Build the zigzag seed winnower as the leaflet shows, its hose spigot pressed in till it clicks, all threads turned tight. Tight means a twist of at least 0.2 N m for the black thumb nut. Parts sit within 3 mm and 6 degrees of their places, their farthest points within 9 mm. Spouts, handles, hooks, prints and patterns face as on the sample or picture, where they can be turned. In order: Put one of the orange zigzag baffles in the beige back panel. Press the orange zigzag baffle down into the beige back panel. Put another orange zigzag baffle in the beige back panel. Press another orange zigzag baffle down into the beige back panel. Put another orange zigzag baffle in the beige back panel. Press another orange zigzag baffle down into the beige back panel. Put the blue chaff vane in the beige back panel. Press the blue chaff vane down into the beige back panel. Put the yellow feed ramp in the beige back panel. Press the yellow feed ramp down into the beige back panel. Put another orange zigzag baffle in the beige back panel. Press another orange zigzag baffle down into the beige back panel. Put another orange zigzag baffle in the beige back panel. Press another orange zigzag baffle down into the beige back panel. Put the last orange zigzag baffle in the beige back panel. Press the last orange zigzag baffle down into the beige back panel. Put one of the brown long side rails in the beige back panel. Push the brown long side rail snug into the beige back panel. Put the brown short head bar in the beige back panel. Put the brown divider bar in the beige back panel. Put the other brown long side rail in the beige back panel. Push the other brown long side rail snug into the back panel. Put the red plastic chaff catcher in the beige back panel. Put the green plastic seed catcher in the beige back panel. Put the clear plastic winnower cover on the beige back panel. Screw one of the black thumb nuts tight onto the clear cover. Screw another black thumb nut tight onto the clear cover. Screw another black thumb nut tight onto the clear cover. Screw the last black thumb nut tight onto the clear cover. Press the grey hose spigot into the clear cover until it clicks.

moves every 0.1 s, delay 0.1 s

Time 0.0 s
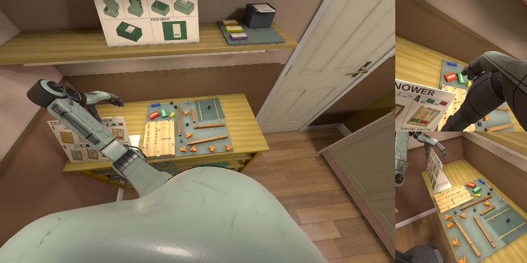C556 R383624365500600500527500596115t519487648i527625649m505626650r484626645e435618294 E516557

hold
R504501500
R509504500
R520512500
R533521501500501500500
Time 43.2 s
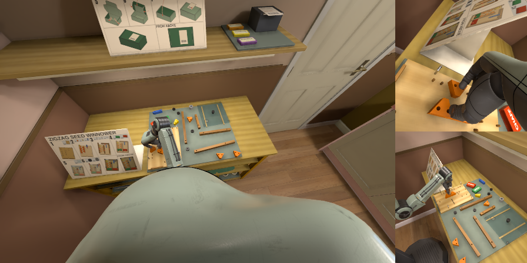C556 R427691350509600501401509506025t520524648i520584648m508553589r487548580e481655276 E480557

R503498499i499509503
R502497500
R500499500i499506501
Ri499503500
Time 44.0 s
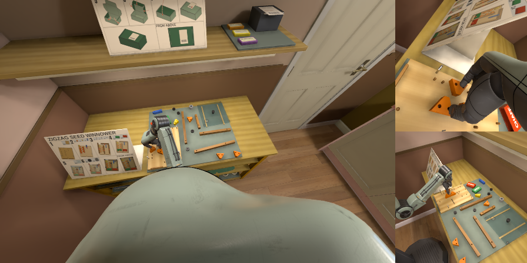C556 R428689349512599500401512506027t520525648i519590650m508552590r487548580e481654276 E480557

R498478513500505500500t501509499i502489498m500499496r500500496
R497474524500510501500t500501500i500498500m500501500r500500501
R495481540500515502500t500501500i500499500r500500501
R493492553500520502500t499497501i499504501m500501502r500500502
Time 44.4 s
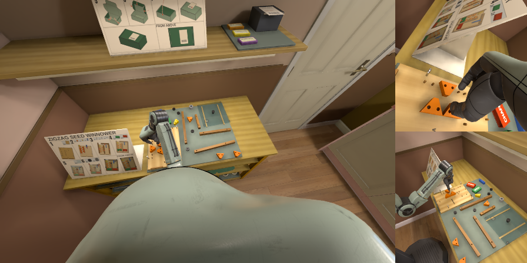C556 R427680357511599499402511517018t520530648i520582649m508552588r487548578e479651285 E480557

R492498559501522502500
R492500559502522502500
R493500553502521502500
R494499545502518502500
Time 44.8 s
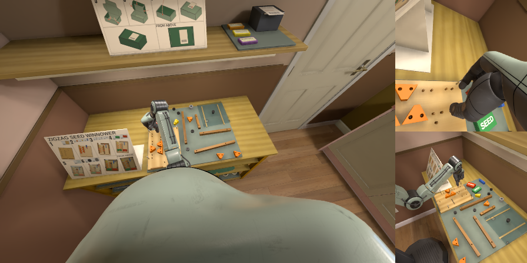C556 R424679382508600495412509547022t519528649i520584650m508553589r487548579e475643298 E480557

R496500530502511501500
R498500516502506501500
R499501505
hold
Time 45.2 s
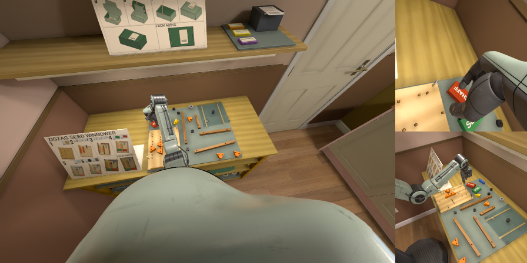C556 R422679393505600495420507560022t519528649i520585650m508553589r487548579e474640302 E480557

hold
hold
hold
R500500500
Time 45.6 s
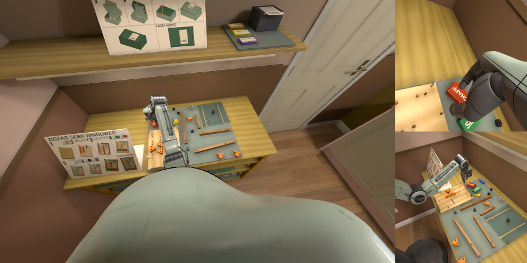C556 R422679393505600496420507560022t519528649i520585650m508553589r487548579e474640302 E480557

R500499500e499504501
Re499507502
Re499509502
Re499510503
